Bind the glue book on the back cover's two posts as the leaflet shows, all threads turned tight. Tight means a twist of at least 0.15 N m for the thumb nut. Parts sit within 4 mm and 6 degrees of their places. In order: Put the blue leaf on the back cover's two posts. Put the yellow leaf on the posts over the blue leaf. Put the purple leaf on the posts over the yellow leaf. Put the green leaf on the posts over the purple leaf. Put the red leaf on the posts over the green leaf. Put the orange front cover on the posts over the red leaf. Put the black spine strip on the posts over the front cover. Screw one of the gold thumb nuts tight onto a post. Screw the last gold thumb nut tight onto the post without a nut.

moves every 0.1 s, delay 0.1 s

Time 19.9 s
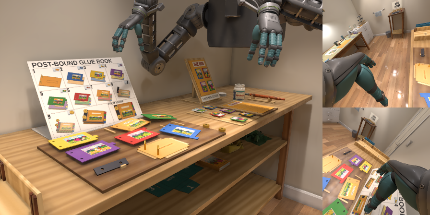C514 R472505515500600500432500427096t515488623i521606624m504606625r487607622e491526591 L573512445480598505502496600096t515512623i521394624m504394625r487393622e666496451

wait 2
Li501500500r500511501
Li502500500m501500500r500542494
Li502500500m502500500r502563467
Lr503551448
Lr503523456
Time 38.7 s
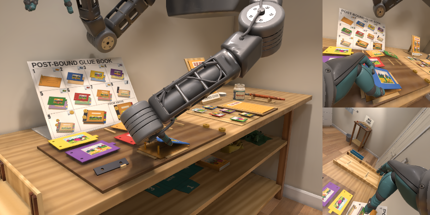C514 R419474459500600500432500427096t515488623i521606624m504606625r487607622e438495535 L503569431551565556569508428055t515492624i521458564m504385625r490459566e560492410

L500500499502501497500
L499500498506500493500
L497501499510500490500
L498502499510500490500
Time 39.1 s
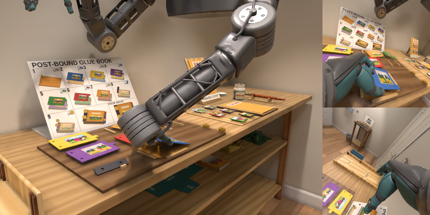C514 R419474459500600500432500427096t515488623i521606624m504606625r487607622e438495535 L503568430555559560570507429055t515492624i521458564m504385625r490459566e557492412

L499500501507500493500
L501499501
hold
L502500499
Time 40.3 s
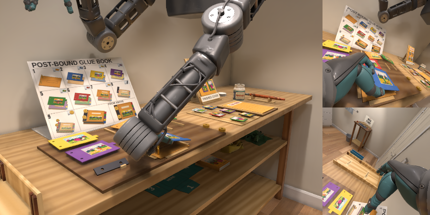C514 R419474459500600500432500427096t515488623i521606624m504606625r487607622e438495535 L503568431559548565571508430055t515492624i521458564m504385625r490459566e541491422

L500500499498501502500
L499501500496501504500
L501501499493500506500
L501501501492499508500
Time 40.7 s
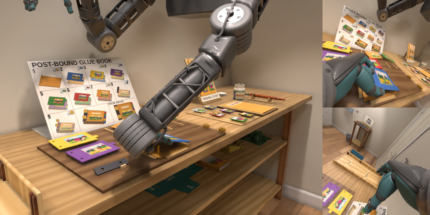C514 R419474459500600500432500427096t515488623i521606624m504606625r487607622e438495535 L503568431558554561569507428055t515492624i521458564m504385625r490459566e549492417

L501500501490499510500e538497474
L500500501489500512500
L501499501488500512500
L501500502487500513500
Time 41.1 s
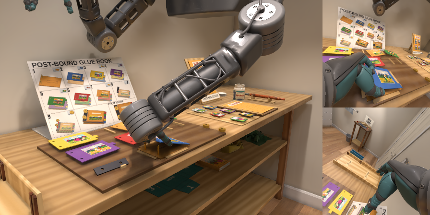C514 R419474459500600500432500427096t515488623i521606624m504606625r487607622e439495535 L503569431550568553569506427055t515492624i521458564m504385625r490459566e560491410

L502500502487500514500
L501500502486500514500
L502499502486500514500
L502499503486500514500
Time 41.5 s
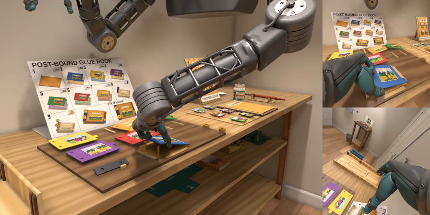C514 R419474459500600500432500427096t515488623i521606624m504606625r487607622e439495535 L503570431534587536567504426055t515492624i521458564m504385625r490459566e577489403

L503500503486500514500
L503500503486500514500
L503499502487500514500e524491493
L503499502488500513500
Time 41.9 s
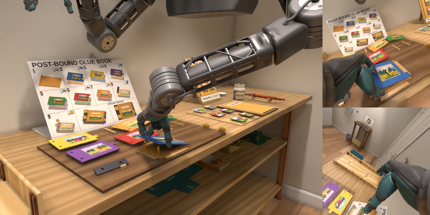C514 R419474459500600500432500427096t515488623i521606624m504606625r487607622e439495535 L503570432517597517566502425055t515492624i521458564m504385625r490459566e588486401

L502500502488500512500
L502501503489500511500
L502500503490500510500
L502500502491500508500
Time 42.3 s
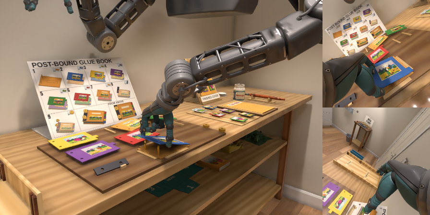C514 R419474459500600500432500427096t515488623i521606624m504606625r487607622e439495535 L503570432502600502566500425055t515492624i521458564m504385625r490459566e595484400

L501500501494500506500
L500500501497500504500
L500500500
hold
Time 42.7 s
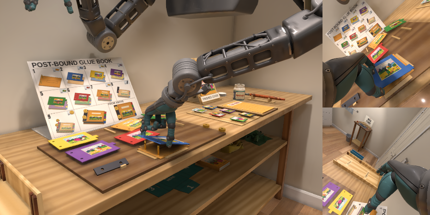C514 R419474459500600500432500427096t515488623i521606624m504606625r487607622e439495535 L503570432496600496566500425055t515492624i521458564m504385625r490459566e597483400

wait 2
L501501500
L501503499
L501504499
L500503500
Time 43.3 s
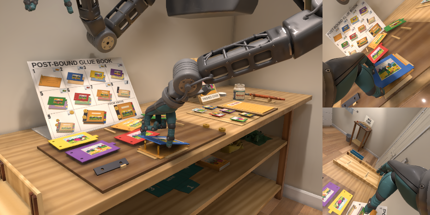C514 R419474459500600500432500427096t515488623i521606624m504606625r487607622e438495535 L504570432496600496566500425055t515492624i521458564m504385625r490459566e597483400

L500502501
L500503500
L500504500
L500504500
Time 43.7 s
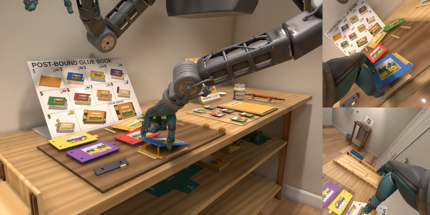C514 R419474459500600500432500427096t515488623i521606624m504606625r487607622e438495535 L504571432496600496566500425055t515492624i521458564m504385625r490459566e597484400

L500504500
L500504500
hold
hold
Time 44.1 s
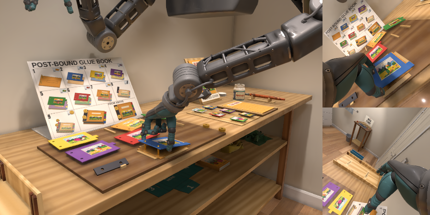C514 R419474459500600500432500427096t515488623i521606624m504606625r487607622e438495535 L504573432496600496566500425055t515492624i521458564m504385625r490459566e597484401

hold
L501503500
L501506500
L501507501
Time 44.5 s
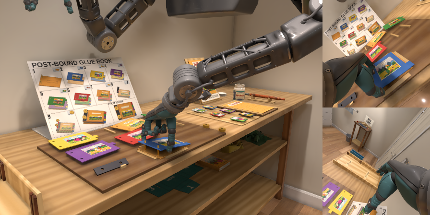C514 R419474459500600500432500427096t515488623i521606624m504606625r487607622e438495535 L504574432496600496566500425055t515492624i521458564m504385625r490459566e597485401

L500506500
L500505500
L499505500
hold
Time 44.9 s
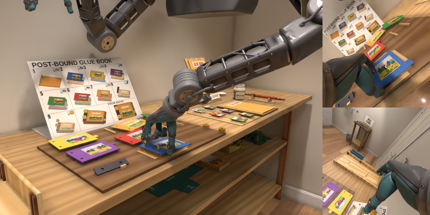C514 R419474459500600500432500427096t515488623i521606624m504606625r487607622e438495535 L504576432496600496566500425055t515492624i521458564m504385625r490459566e596486402

Lt500496500
Lt499493500m500505501
Lt499490500
Lt499489500m500506502
Lt499488500
L500500500500500500500
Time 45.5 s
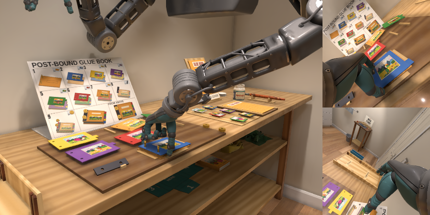C514 R419474459500600500432500427096t515488623i521606624m504606625r487607622e439495535 L504576432496600495566499425055t515491624i521458564m504385625r490459566e596486402

Lt498488500
L499500501
Lt498489499
hold
Lt499490499
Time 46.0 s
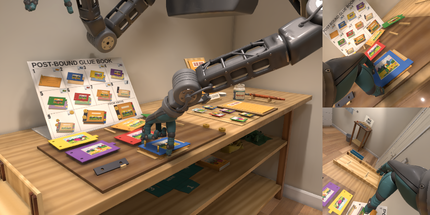C514 R419474459500600500432500427096t515488623i521606624m504606625r487607622e438495535 L504576432496600495566499425054t514490625i521458564m504383625r490459566e596486402

Lt499491499
Lt498501500m500495498
Lt497506500m500493498
Lt497508500m500493498
Lt498509499
